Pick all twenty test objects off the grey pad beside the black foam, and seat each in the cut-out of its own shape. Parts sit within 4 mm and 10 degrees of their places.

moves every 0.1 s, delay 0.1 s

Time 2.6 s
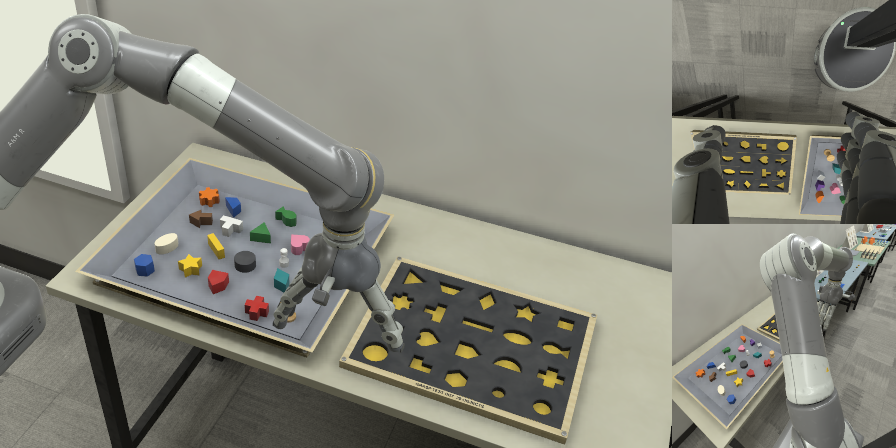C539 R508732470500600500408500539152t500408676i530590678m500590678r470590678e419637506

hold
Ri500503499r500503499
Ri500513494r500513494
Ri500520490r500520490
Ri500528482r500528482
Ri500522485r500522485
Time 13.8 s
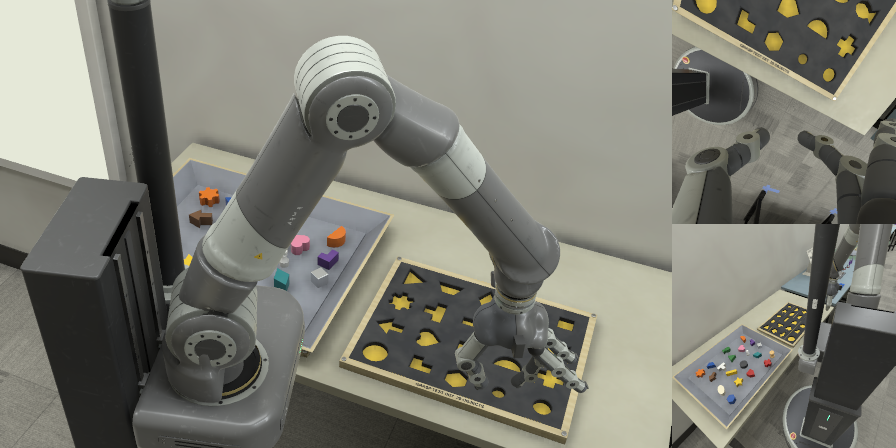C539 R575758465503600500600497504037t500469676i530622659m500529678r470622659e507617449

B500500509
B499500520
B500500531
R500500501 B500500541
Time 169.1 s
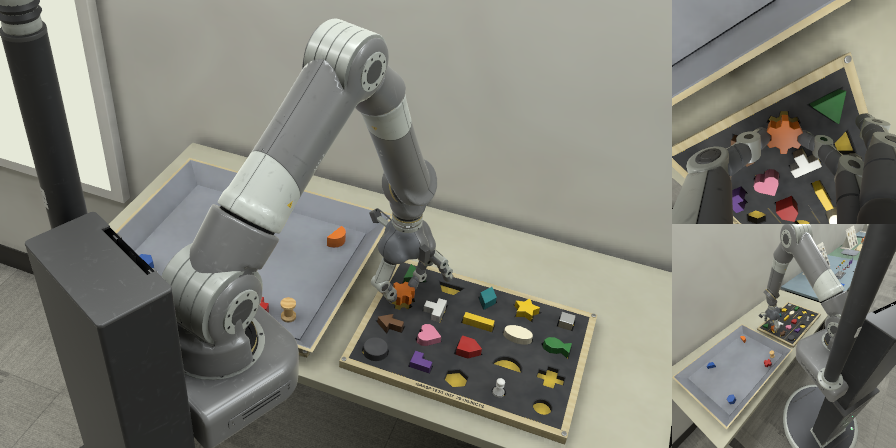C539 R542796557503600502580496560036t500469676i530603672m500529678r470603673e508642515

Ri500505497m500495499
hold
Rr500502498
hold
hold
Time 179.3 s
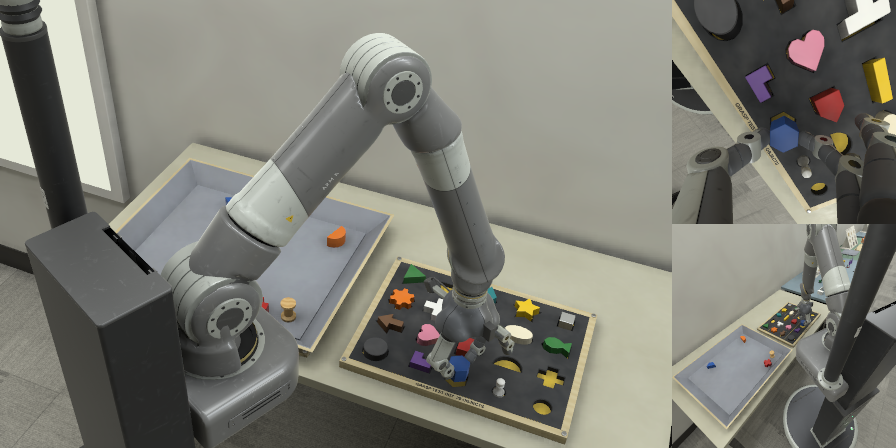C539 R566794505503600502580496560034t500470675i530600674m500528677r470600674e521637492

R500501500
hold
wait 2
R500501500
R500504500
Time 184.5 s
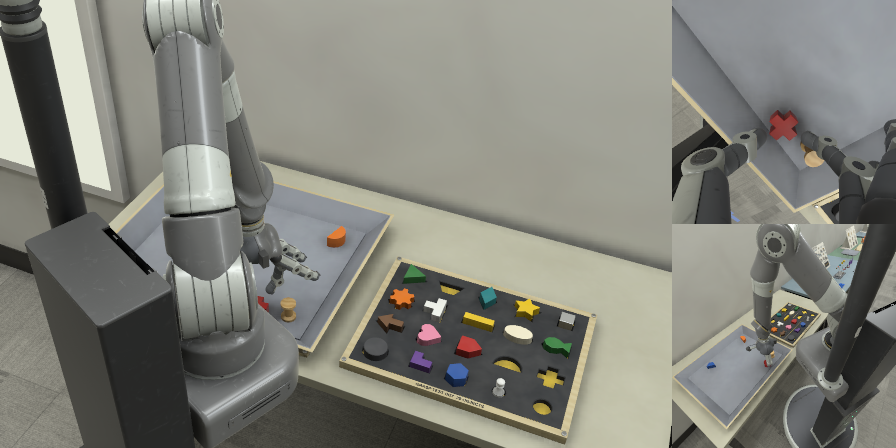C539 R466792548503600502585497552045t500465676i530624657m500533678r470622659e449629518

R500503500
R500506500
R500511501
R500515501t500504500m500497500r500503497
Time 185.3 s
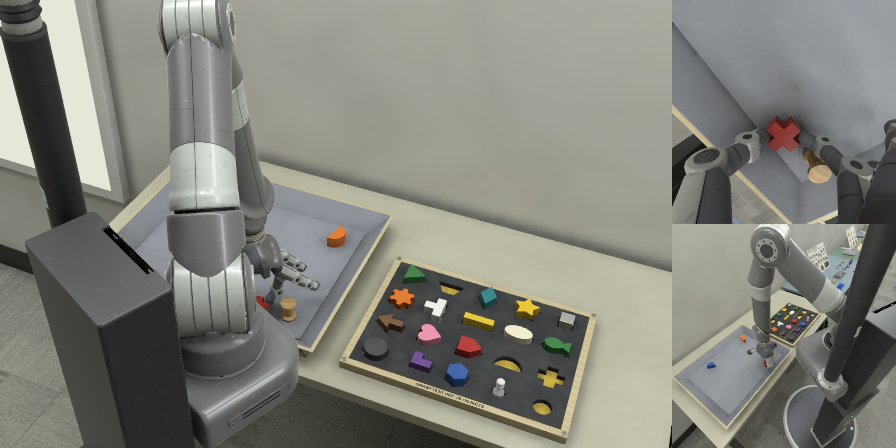C539 R466800548503600502585496552037t500469676i530624657m500529678r470621660e453635524

Rt500504500m500496500
R500499500t500504500m500496500
R500497500t500501500m500499500
R500494500t500503499i500498502m500494498r500501499
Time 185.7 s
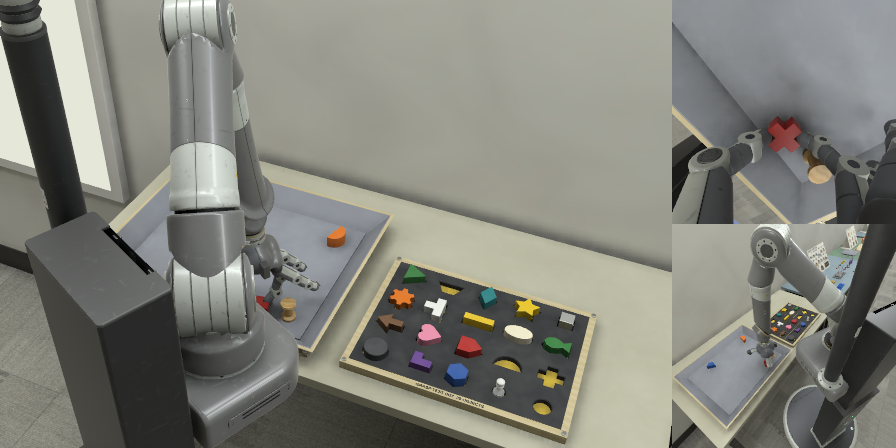C539 R466799548503600502585497552033t500472676i530624657m500528678r470621660e453634524

R500487499t500503499i500495505m500493498r500497503
R502479499t500505499i500493506m500492498r500494504
R506475498i500492506r500494505
R513475497i500492506r500494504
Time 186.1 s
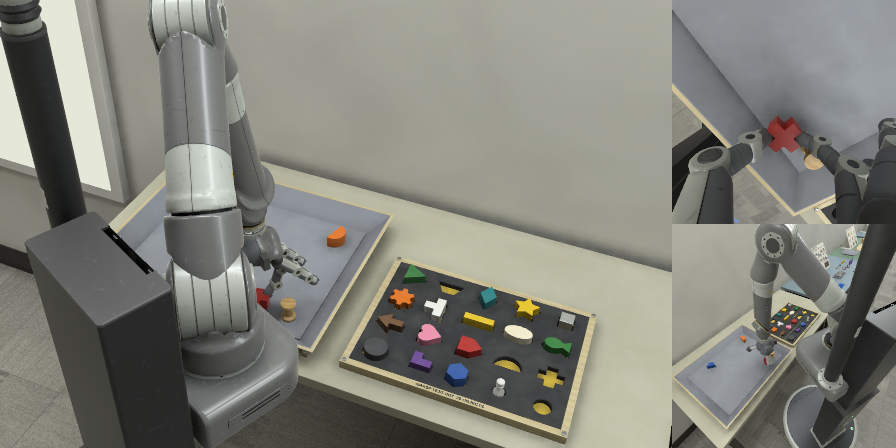C539 R467791547503600503585496552031t500472676i530618662m500526678r470615665e450628517

R526482494499501500500i500492506r500492505
R538490490499502500500i500492505r500496503
R550496488i500492505
R557499486500502500500i500492505
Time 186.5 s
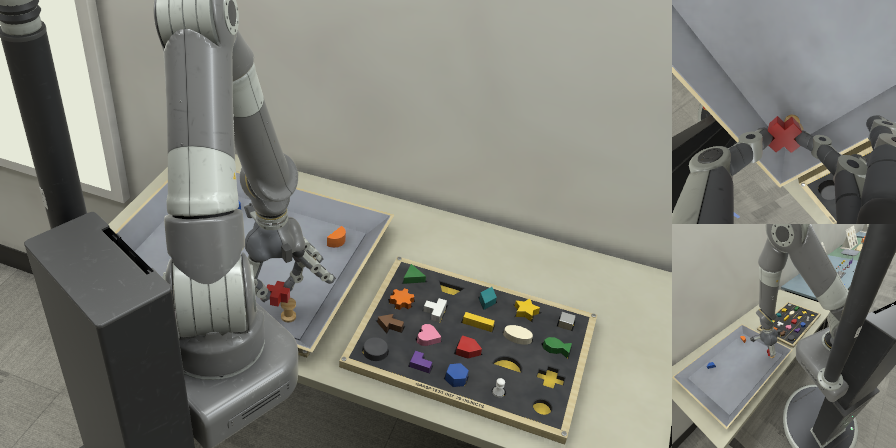C539 R483785543503600502586497551031t500472676i530608669m500526678r470608670e460624512

R560500485i500493504
R561500485500502499500i500494504
R561500484500503499500
R560500484
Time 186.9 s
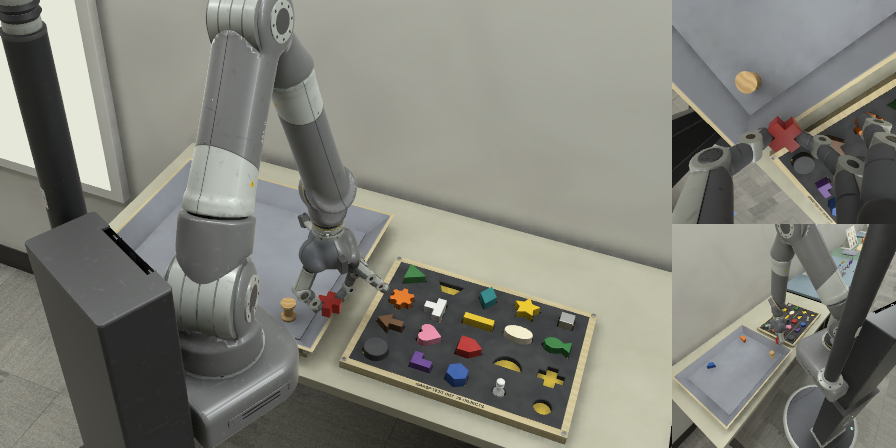C539 R510785535503600502588497548031t500472676i530601673m500526678r470611668e478625510

R561500484500502500500e532507498
R561500485499502499500e530508498
R560499485500502499500e532509496
R561499484500502499500e532510496
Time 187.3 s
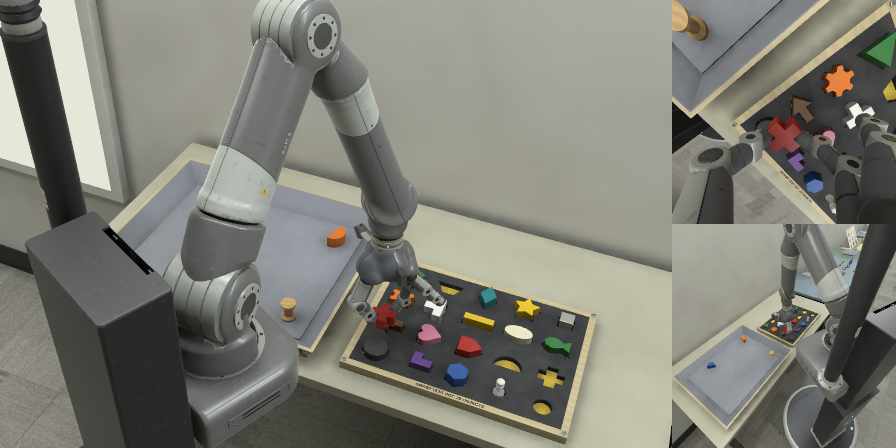C539 R537785528503600502589497545031t500472676i530600674m500526678r470611668e493628508

R561500485500502499500e532512495
R560500485500502500500e532514495
R560500485500502500500
R561500485500502499500
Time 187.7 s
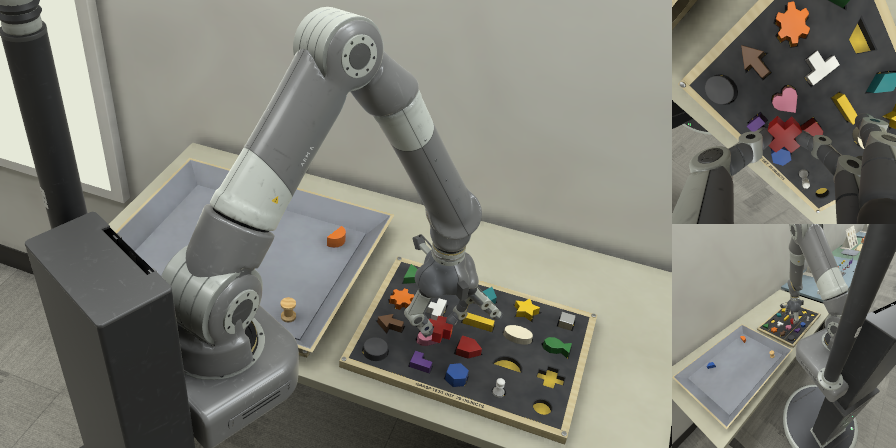C539 R564785520502600501590497543031t500472676i530600674m500526678r470611668e508635505

R561500484500502499500
R560499484500503499500
R560499485
R559500486501502499500
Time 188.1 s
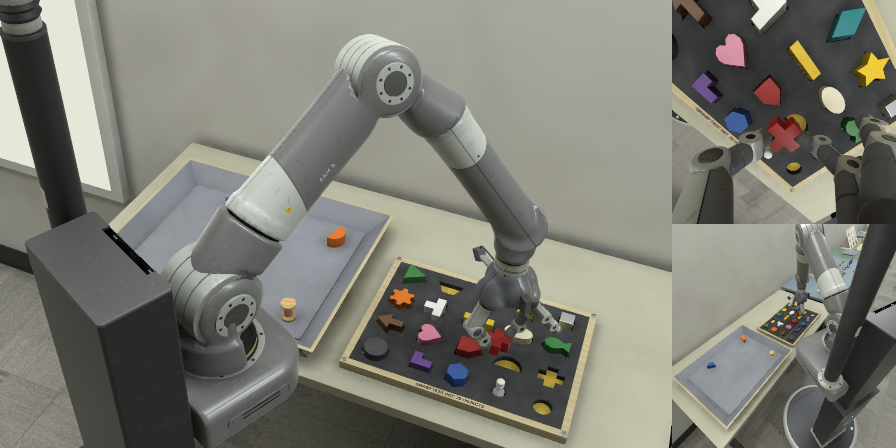C539 R591785512502600501592498540031t500472676i530600674m500526678r470611668e522644502

R552504487
R542508489500501499500
R528513493500501499500
R516516497
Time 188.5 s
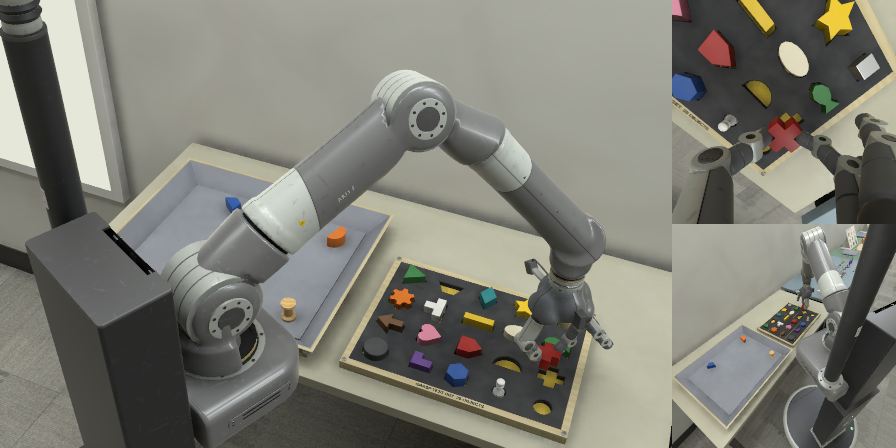C539 R610789507502600501593498538031t500472676i530600674m500526678r470611668e533656499

R507516499
R502514499
R500509500
R500505500
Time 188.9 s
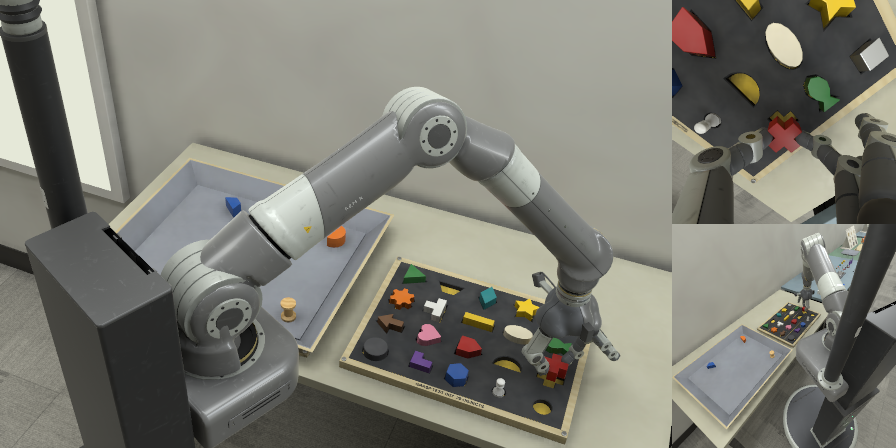C539 R612795506503600501593497538031t500472676i530600674m500526678r470611668e536660499

hold
hold
hold
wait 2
R499502500500501500500
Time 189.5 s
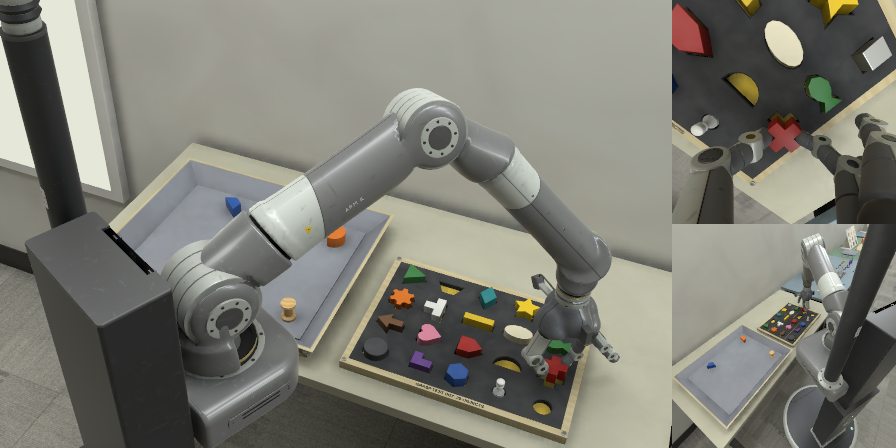C539 R612795506503600501593497538031t500472676i530600674m500526678r470611668e536660499

R498504500
R499505500
R500506500
R500507500
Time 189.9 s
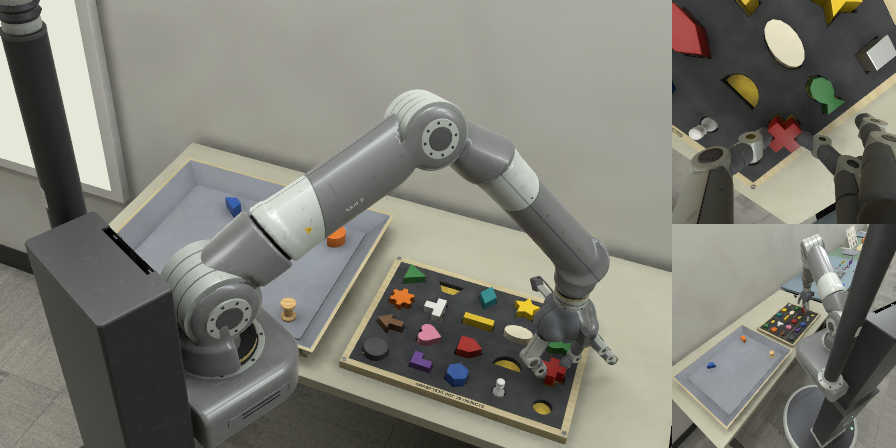C539 R612798506503600501593497537031t500472676i530600674m500526678r470611668e537662499

R500507500
R500504500
R500502500
hold
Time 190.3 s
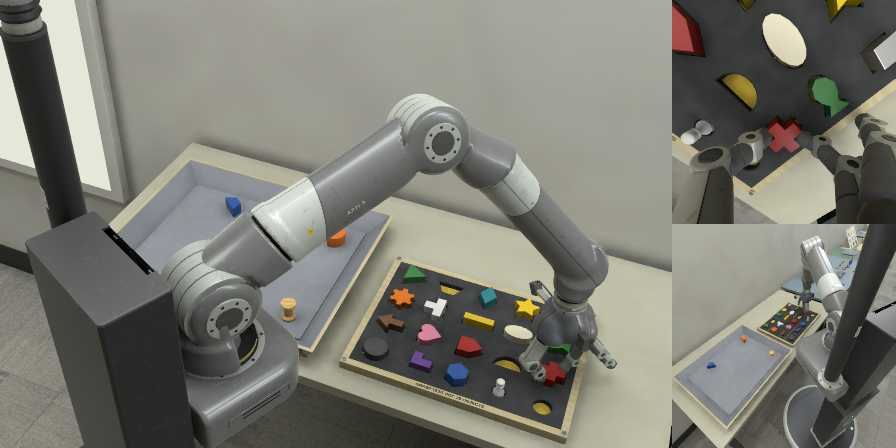C539 R612800506503600501593497537031t500472676i530600674m500526678r470611668e538663499

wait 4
R499501500t500502499m500497499
Rt500499500m500499500
Rt500498500m500501500
Rt500496500m500502500
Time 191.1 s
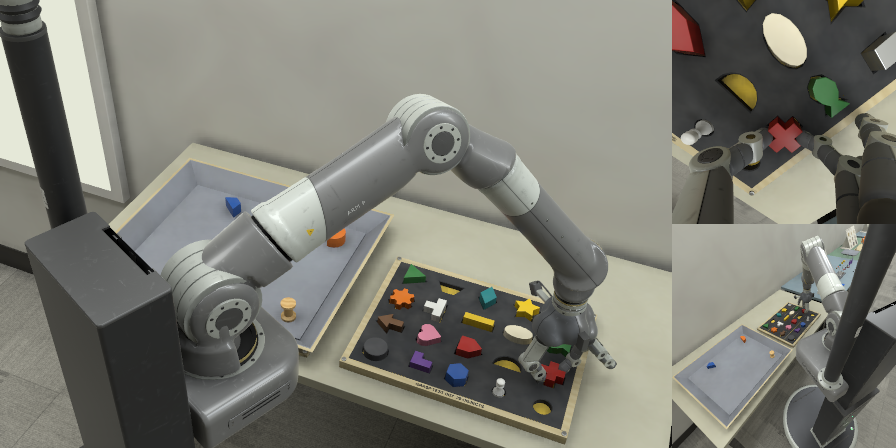C539 R612800506503600501593497537032t500472676i530600674m500528678r470611668e538663499

R500499500t500495501m500504500
R500495500t500494501
R500486500i500504498r500502498
R498479501500499500500t500501500i500524483m500499500r500514489
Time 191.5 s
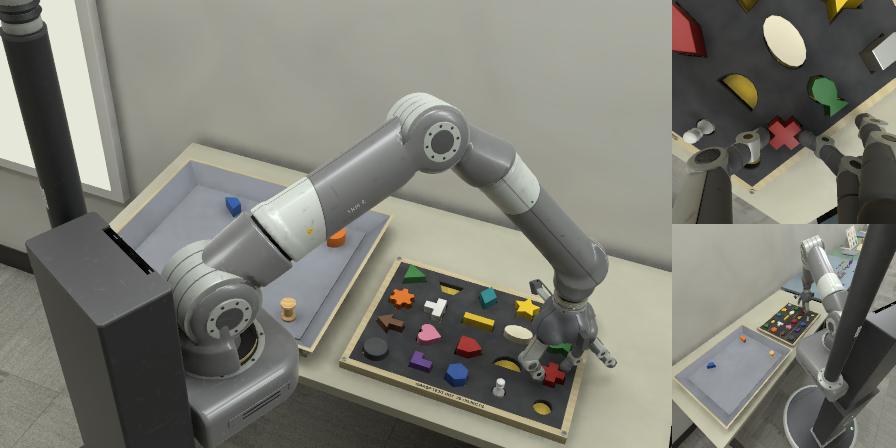C539 R612797506503600501593497537041t500467676i530601674m500531678r470611668e537661499

R493477505500496500500t500505499i500521485m500494499r500512490
R486478510500492500500t500502500i500518486m500497500r500513489e485481504
R475485518500487500500t500504499i500506495m500496499r500507494
R465493525500482500500t500499500i500504497m500501500r500505496
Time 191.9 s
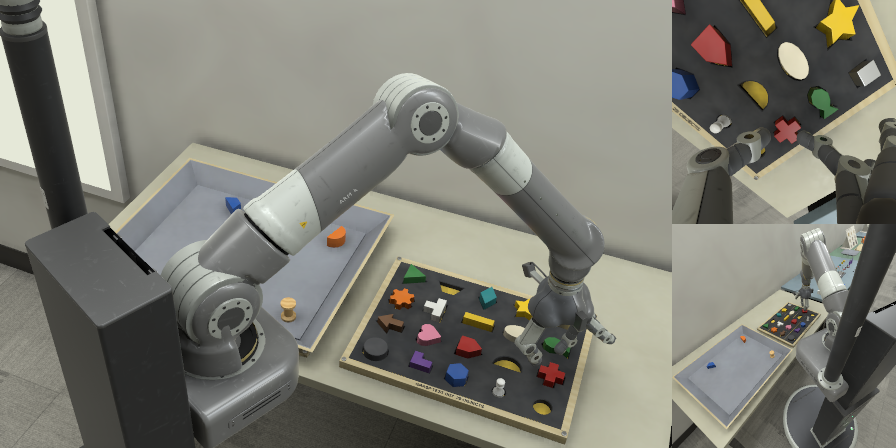C539 R605788511503600502588496548034t500470676i530623658m500528678r470620662e530652500

R458498530499477501500r500505496
R454500534499474501500t500499500
R451500536500473500500r500502498
R451500535500473500500
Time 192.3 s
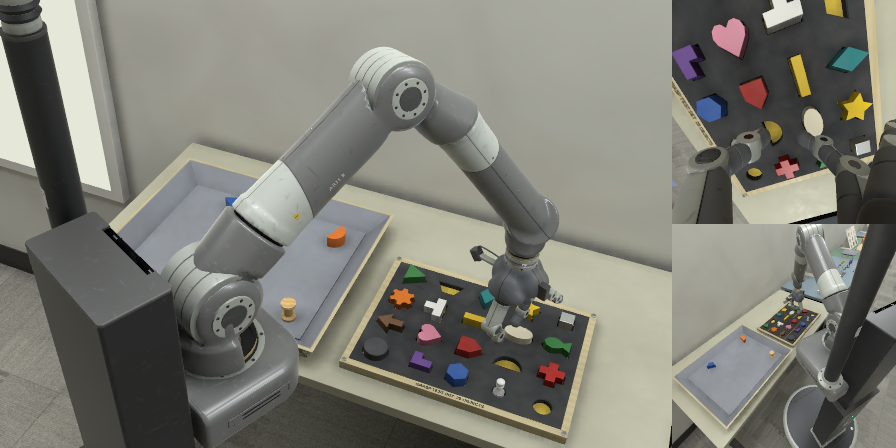C539 R585788527503600503563496578035t500470676i530625657m500528678r470623659e521644503

R451500535500474501500
R451500535500474501500r500503497
R451500535500473500500
R451500535500474500500
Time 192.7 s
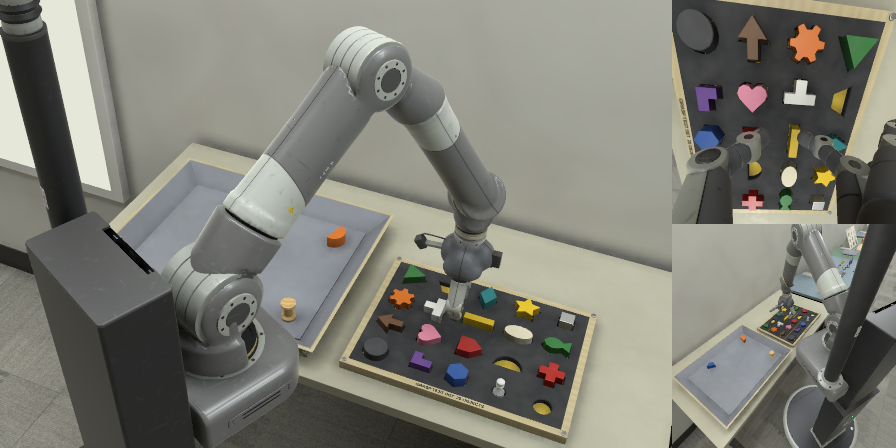C539 R563788543501600504525496597035t500470676i530625657m500528678r470623659e513640507

R452500535500474501500
R452500535500473501500e480498514
R452500535500474500500e479499515
R450500535500474500500
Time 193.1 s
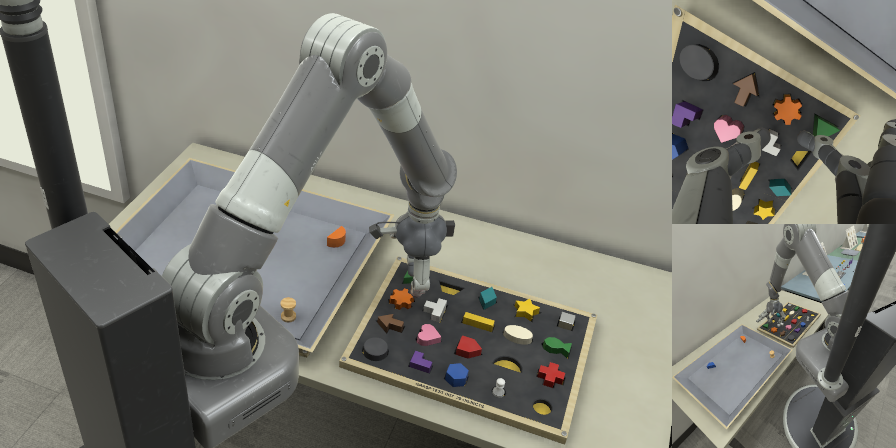C539 R542788559500600504484496599035t500470676i530625657m500528678r470622659e504638514

R451499535500474500500
R452499535500474500500
R451500535500473501500
R451500536500473501500
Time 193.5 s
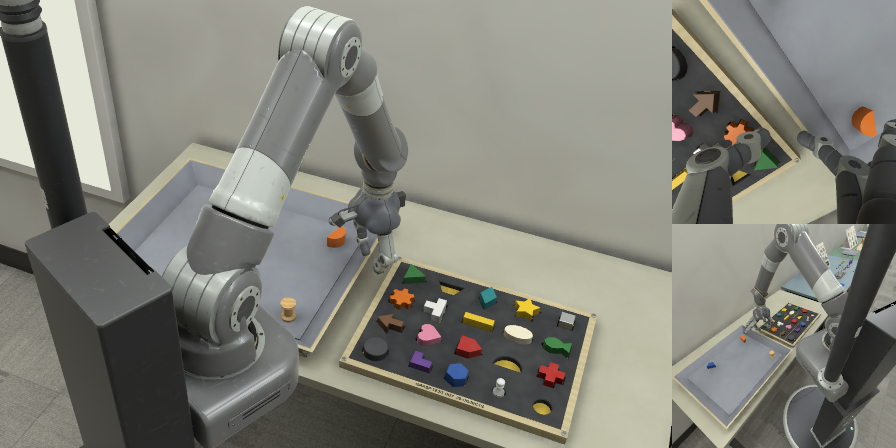C539 R521787576498600503445497583035t500470676i530625657m500528678r470622659e497640520

R452500535500474500500
R451500535500474500500
R451500535500474500500
R451500535500474500500e481513518
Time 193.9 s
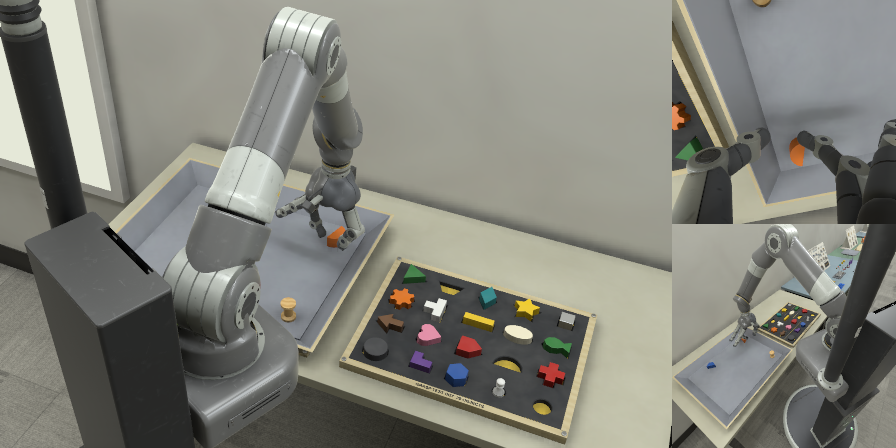C539 R499788592497600501416497554035t500470676i530625657m500528678r470622659e489644528

R451500535501474501500e481514518
R451500536501473501500e483517518
R452500535501473500500
R451500535500474500500
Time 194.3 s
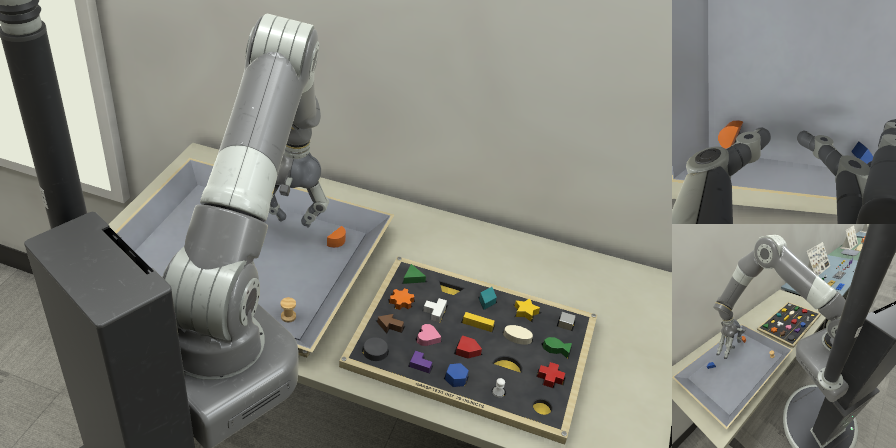C539 R477788609496600500401497515035t500470676i530625657m500528678r470622659e481652536

R451500535500474500500
R452500535501474500500
R455500533501475500500
R458501530501478500500
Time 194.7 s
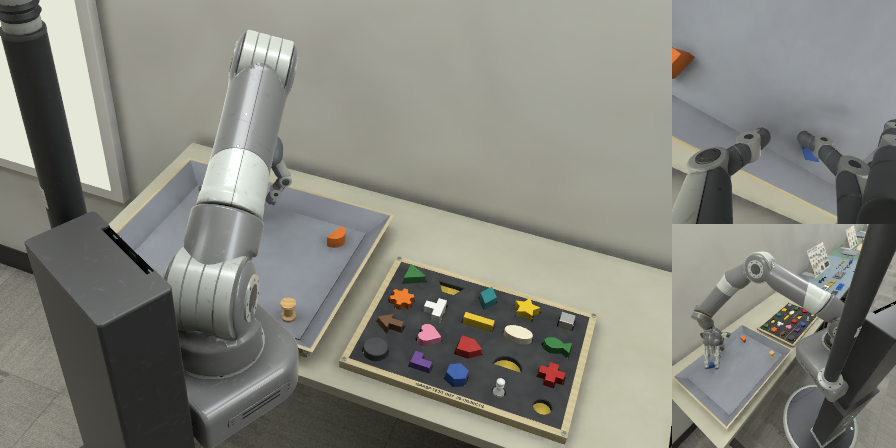C539 R457787625497600498403497474035t500470676i530625657m500528678r470622659e472664545

R467504523501483500500
R478506516501488500500
R488508509501493501500
R495509504
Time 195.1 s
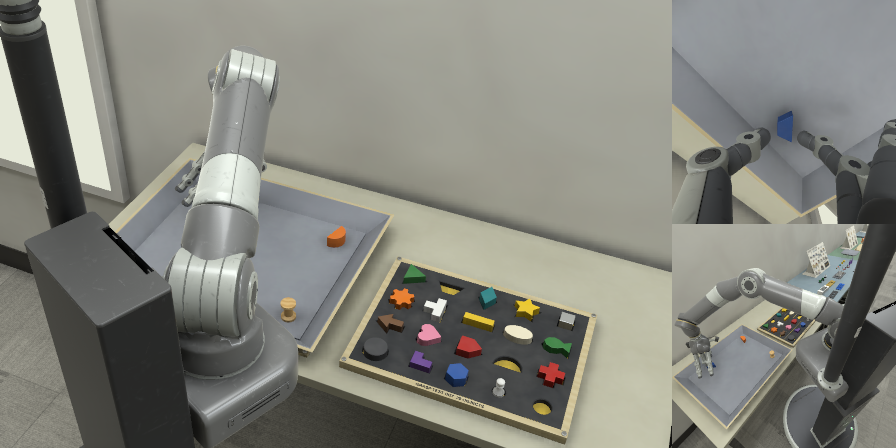C539 R446790633497600498411497455035t500470676i530625657m500528678r470622659e466674549

R499507501
R500503500
R501501499500500500500
hold
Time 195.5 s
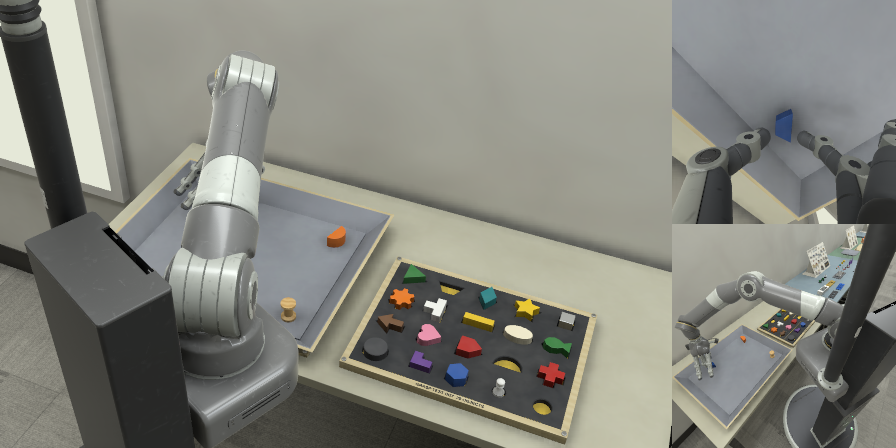C539 R446792633497600498411496455035t500470676i530625657m500528678r470622659e466676550

R500500500
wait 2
R500503500
R500506500
R500511500
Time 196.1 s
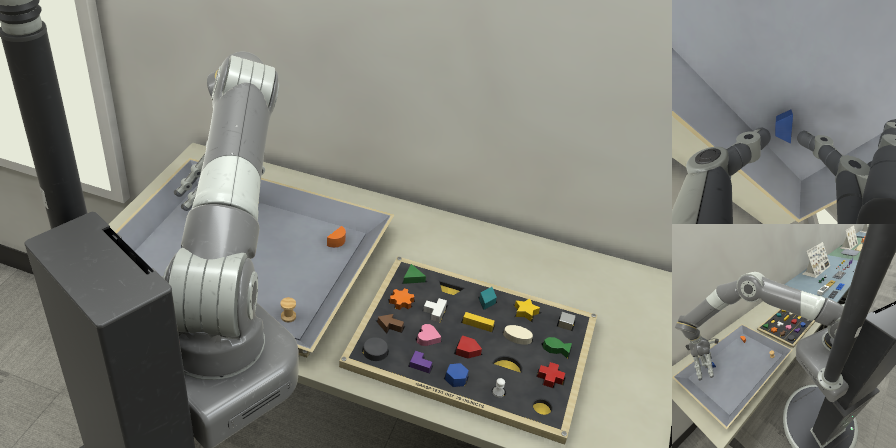C539 R445794634497600498411496455035t500470676i530625657m500528678r470622659e466677550

R500514500t500504500m500497500r500502498
R500512500t500505500m500496500
R500508500
R500504499t500505500m500496500
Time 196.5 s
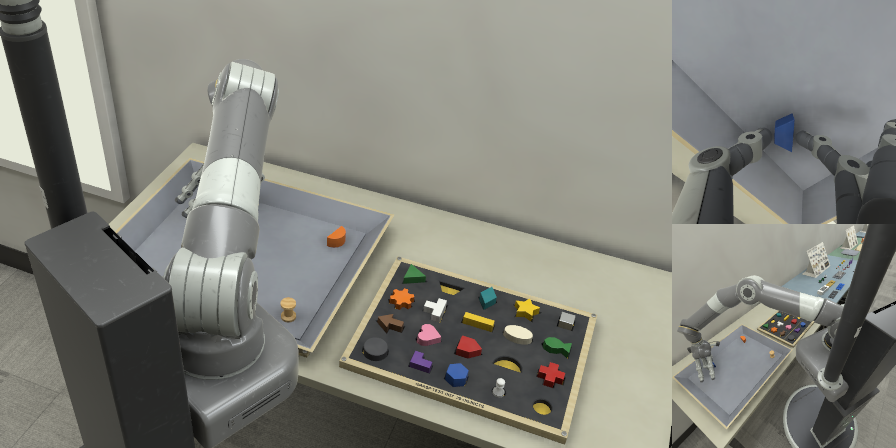C539 R445799634497600498411496455028t500473676i530625657m500525678r470622660e466680551

Rt500504500m500496500
Rt500504500
Rt500499500m500500501
R500497500t500502499i500499501m500497499r500502498
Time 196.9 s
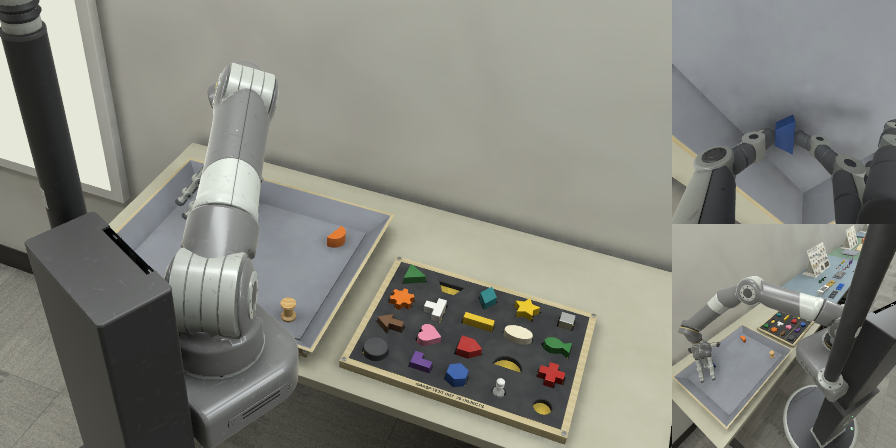C539 R445799633497600498411496455024t500476676i530625657m500523678r470621660e466680551

R500494500t500504499i500495504m500493498r500498501
R501486500i500491507r500495504
R503479499500501500500t500505499i500492507r500494504
R509476495500505500500i500492506m500494498r500496503
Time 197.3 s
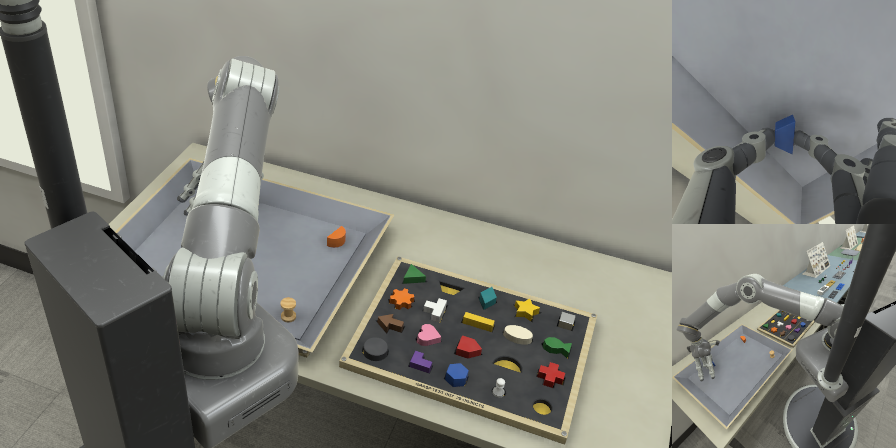C539 R446793633497600499410497456022t500477676i530617663m500522678r470613666e466676550

R517478491500510500500i500492506m500493498
R530485485500516500500i500493505r500501499
R541493479499522500500i500493504
R548497476499526500500
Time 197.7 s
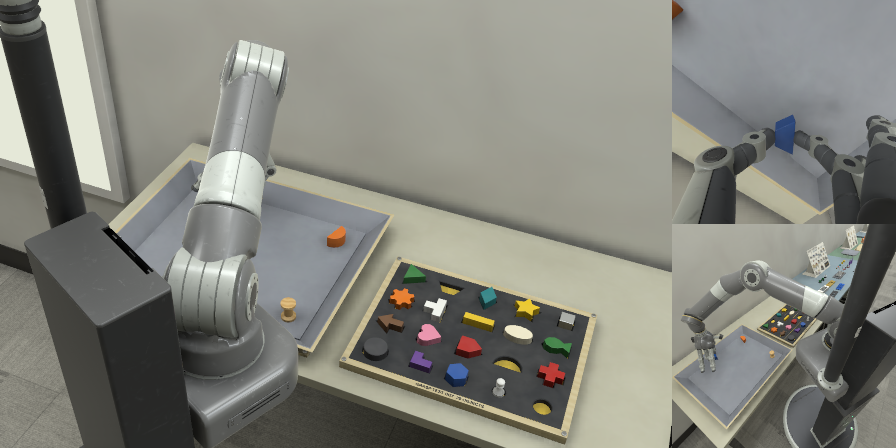C539 R458787627497600499402497479022t500477676i530609669m500522678r470608670e473664545

R552499474500529500500i500496502r500503498
R554500473500530500500i500495503
R554500472499530501500i500494503
R553499473499529501500e517483485
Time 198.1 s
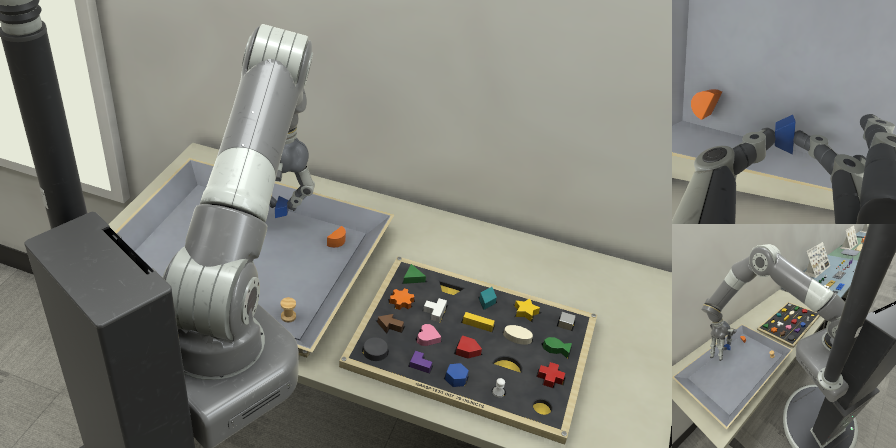C539 R481787614496600501403496525022t500477676i530603672m500522678r470609670e483654537

R554499473499529500500
R553499473499530499500
R554500472499530499500
R554500473500529500500
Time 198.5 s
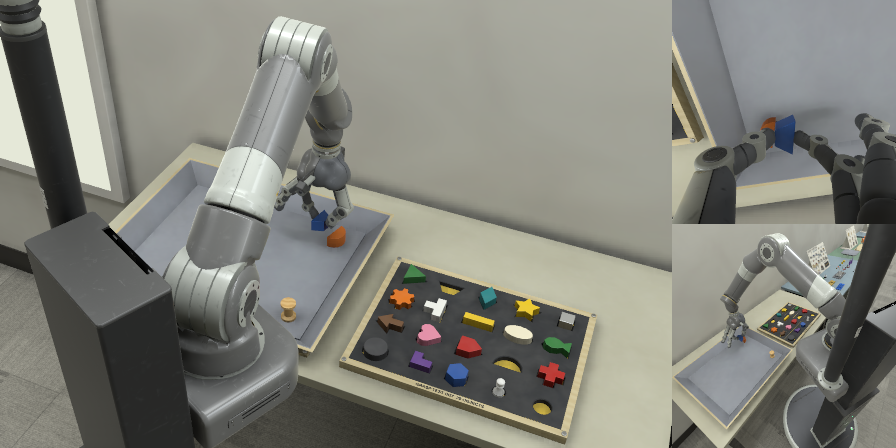C539 R505786601498600502425497566022t500477676i530600674m500522678r470609670e490648531

R554500473500529500500
R554500473500529500500
R553500473500529500500
R554500472499530499500
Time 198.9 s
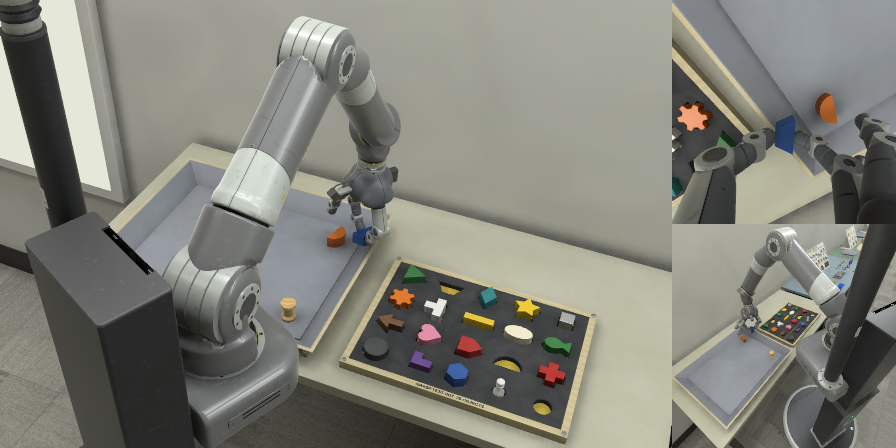C539 R529787588498600503462496592022t500477676i530600674m500522678r470609670e499646525

R553500473499530499500
R553500473500529500500
R552500473500529500500
R550502475500527500500
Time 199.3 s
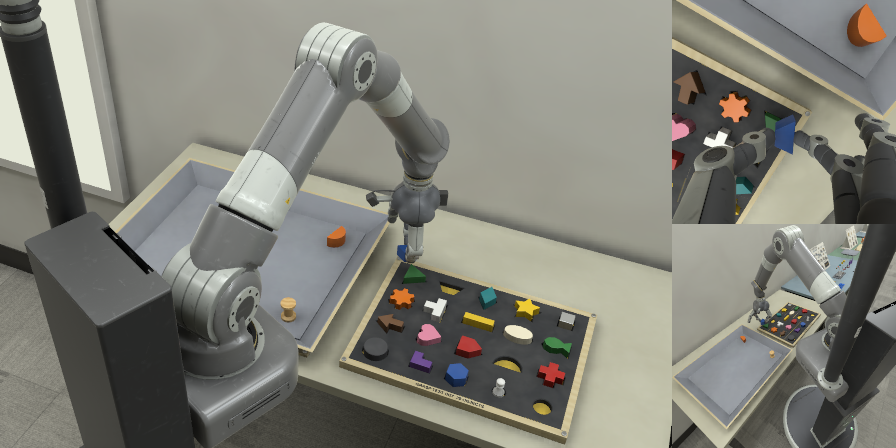C539 R553787575500600503508497600022t500477676i530600674m500522678r470609670e506647521

R544504479500524499500e514509498
R534509483500519499500e511511501
R522513489500512500500e510512502
R512515494500506500500e507511503
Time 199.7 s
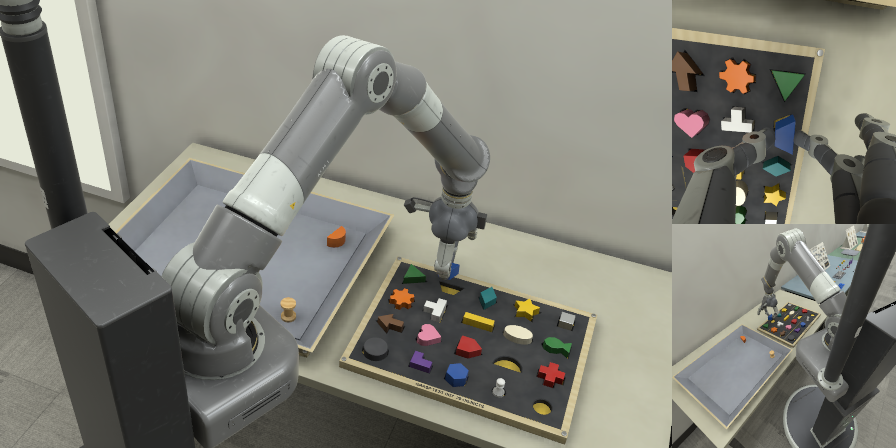C539 R568791567501600503537497593022t500477676i530600674m500522678r470609670e512653521

R505514497500502499500
R500509499
R499504500
R500501500501500500500
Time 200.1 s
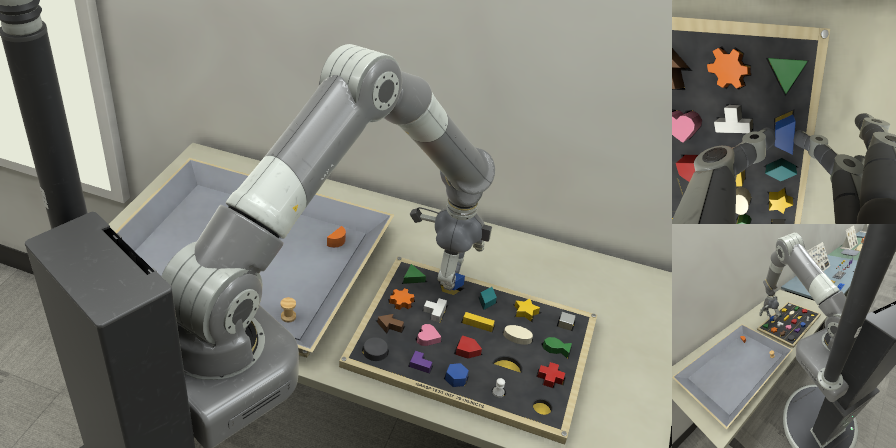C539 R569795567501600503539497592022t500477676i530600674m500522678r470609670e514655522

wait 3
R500500500
hold
hold
R500502500
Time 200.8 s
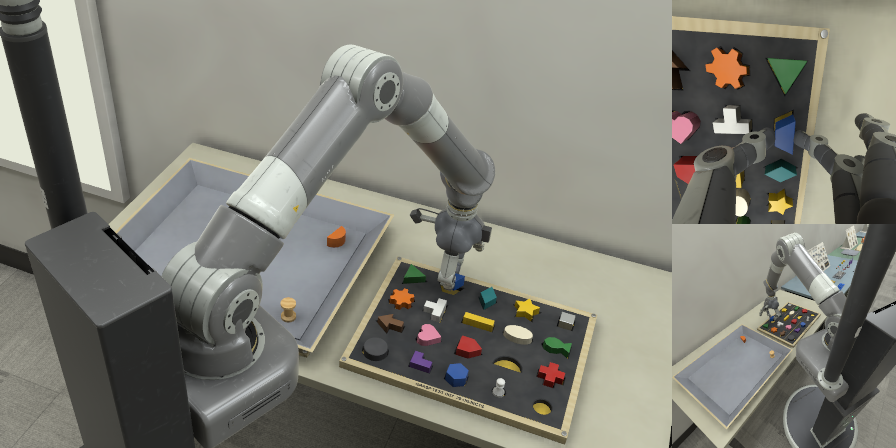C539 R569795567501600503539496592022t500477676i530600674m500522678r470609670e514655522

R500504500
R500506500
R500507500
R500507500
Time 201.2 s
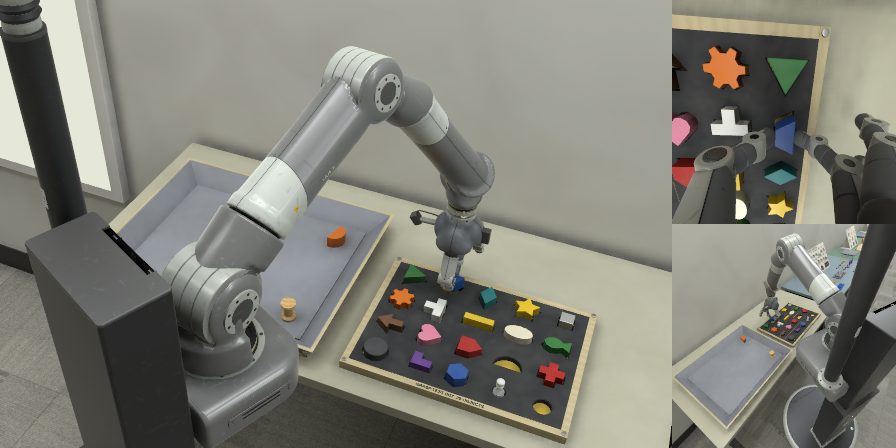C539 R569797567501600503539497592022t500477676i530600674m500522678r470609670e515657522

R500506500
R500504500
R500502500
hold
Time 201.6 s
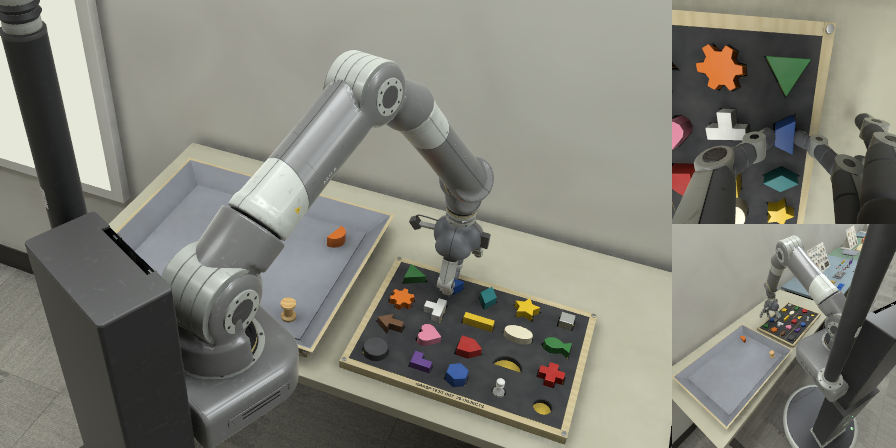C539 R569800567501600503539497592022t500477676i530600674m500522678r470609670e515658523

R500500500
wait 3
R500501500t500503499m500497499r500501499
Rt500501500m500499500r500501500
Rt500498500m500502500
Rt500497500m500503500r500501499
R500499500t500495500m500504500
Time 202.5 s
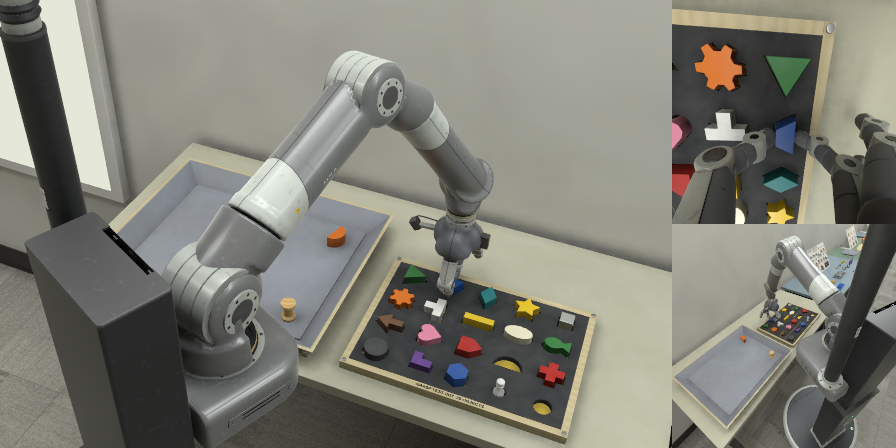C539 R569800567501600503539497592024t500477676i530600674m500524678r470608670e515658523

R500495499t500499500m500499499r500498501
R500486500t500494500i500507496m500503500r500504497
R498479501500499500500i500514491r500511492
R492477504500495500500i500516490r500514490
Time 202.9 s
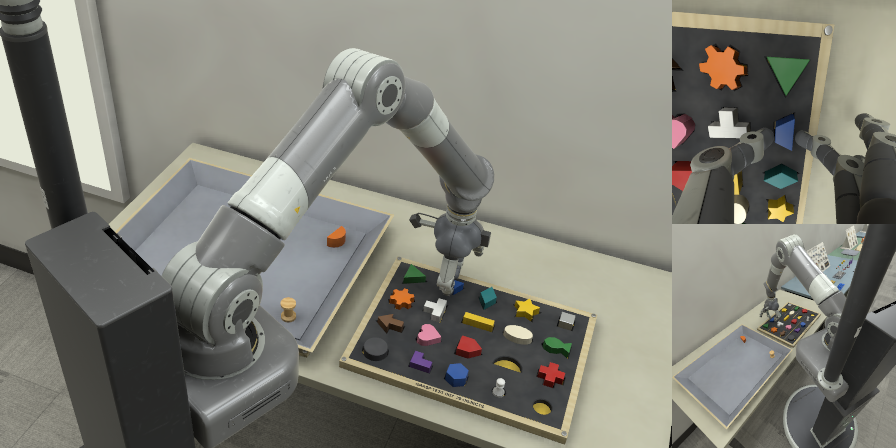C539 R569796567501600504538496592030t500473676i530603672m500526678r470609669e514655521

R485479508500491500500i500514491m500502500r500511491
R475486516499485500500i500510493r500507494
R464493522499479500500i500508493
R456498527500474500500i500506495r500505496
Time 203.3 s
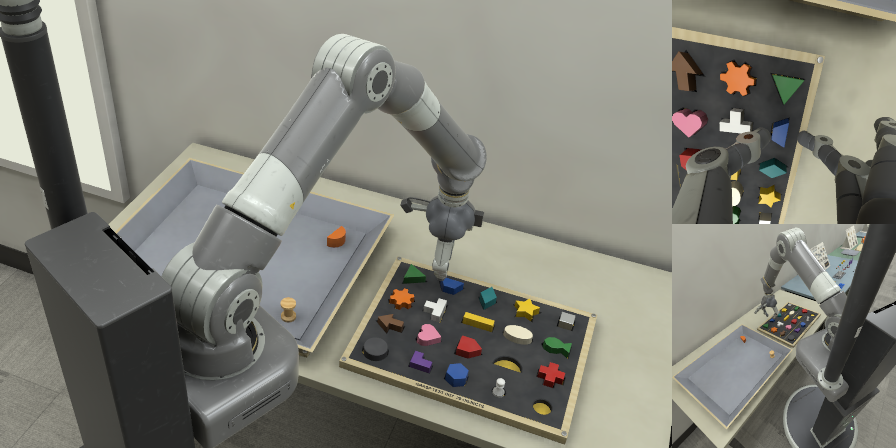C539 R560788572501600504521496598036t500469676i530619661m500529678r470620661e508649521

R451499529500471500500
R450500530500470500500
R450500531500470500500
R450500530499470500500
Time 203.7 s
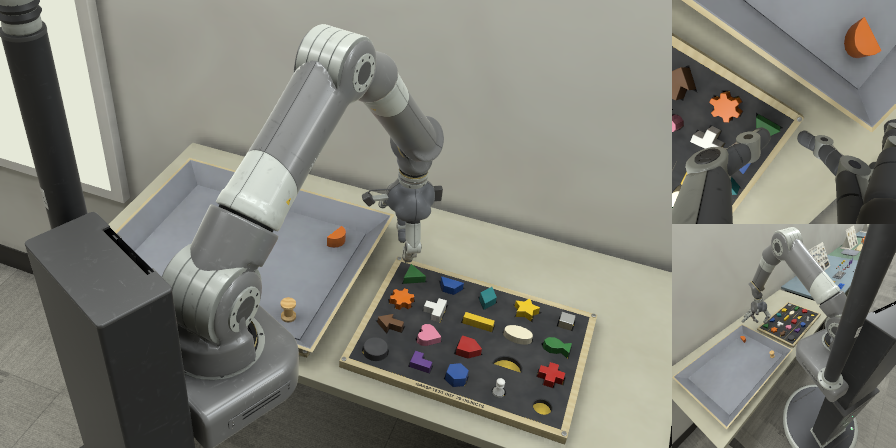C539 R539788586500600504475496597036t500469676i530625657m500529678r470624657e501648525

R450500529500471501500e482505513
R453500529500472501500e484506512
R457501526500474500500
R467503520500480500500
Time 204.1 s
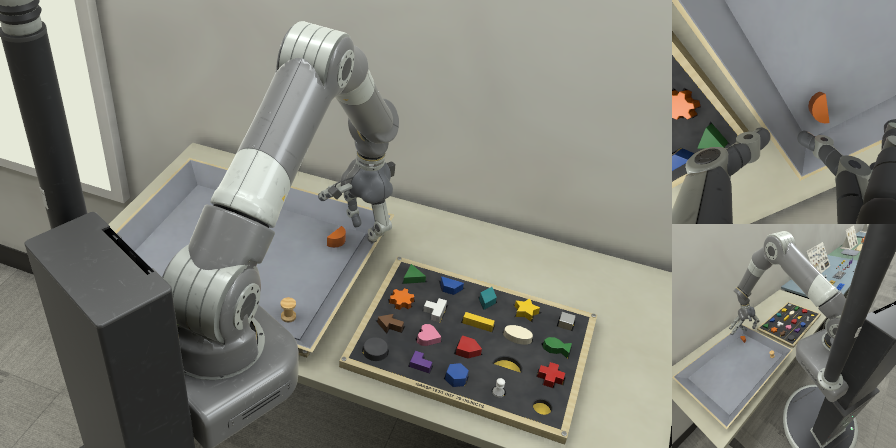C539 R518788600498600502435497576036t500469676i530625657m500529678r470625657e494651531

R477506514500487500500
R488509508501493500500
R494509503501497501500
R498506500
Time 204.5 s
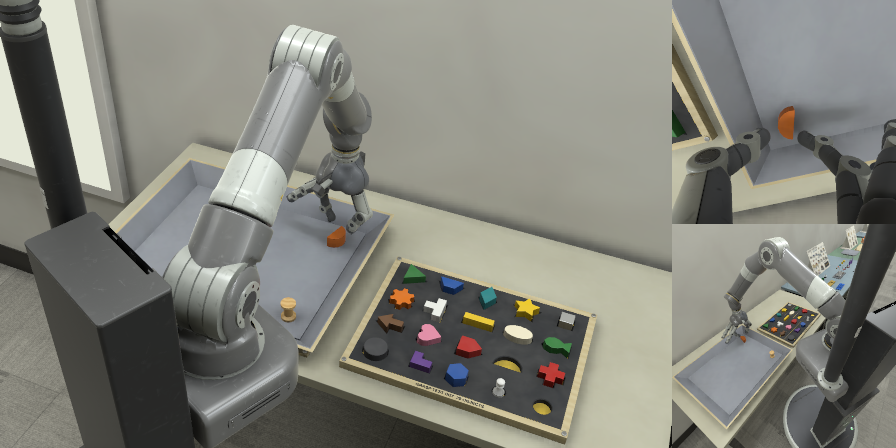C539 R509791605498600502423497563036t500469676i530625657m500529678r470625657e493655534

R500504500500500500500
hold
hold
hold
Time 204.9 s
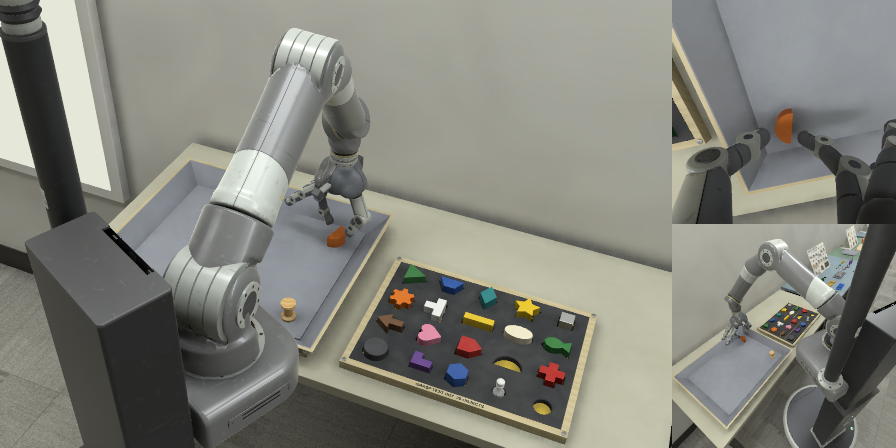C539 R509792606497600502422497563036t500469676i530625657m500529678r470625657e493655534

hold
hold
R501502500
R501506499500499500500
R500511499
